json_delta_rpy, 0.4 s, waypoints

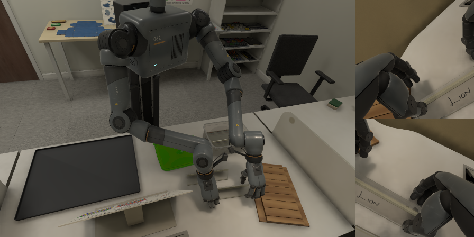R 593 -147 33, -12 32 -94, 81 -51 -28, 42, tips 17 18 124, 26 76 125, 6 76 125, -13 40 66. L 686 -29 62, -2 1 -100, -85 53 2, 41, tips 17 -17 124, 26 -75 125, 6 -74 125, -15 -74 121. Base. Camera 737 -553 814, -50 54 -68, 68 73 7

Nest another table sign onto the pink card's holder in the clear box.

{"right": {"position": {"x": -0.5, "y": 0.2, "z": 0.3}, "thumb": {"thumb_x": 0.1, "thumb_y": 0.3, "thumb_z": 0.0}, "index": {"index_x": 0.0, "index_y": -0.1, "index_z": 0.0}, "middle": {"middle_x": 0.0, "middle_y": -0.8, "middle_z": 0.0}, "ring": {"ring_x": -0.1, "ring_y": -0.2, "ring_z": -0.1}}, "left": {"position": {"x": -0.1, "y": 0.1, "z": 0.2}, "grip": 0.51, "thumb": {"thumb_x": 2.2, "thumb_y": 13.1, "thumb_z": 0.7}, "index": {"index_x": -0.1, "index_y": 5.0, "index_z": 0.5}, "middle": {"middle_x": 0.0, "middle_y": 4.5, "middle_z": 1.6}, "ring": {"ring_x": 0.1, "ring_y": 5.5, "ring_z": 0.8}}}
